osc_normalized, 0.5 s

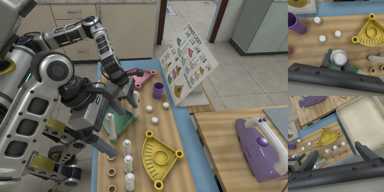R 460 -287 335, 49 -8 -87, -16 -99 0, 110. L 520 -13 127, 44 -12 -89, -27 -96 0, 24. Camera 495 -547 726, 8 69 -72, 100 -7 4

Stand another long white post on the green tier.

[0.000, 0.000, 0.000, 0.000, 0.000, 0.000, -1.00, 0.000, 0.000, 0.000, 0.000, 0.000, 0.000, 0.21]
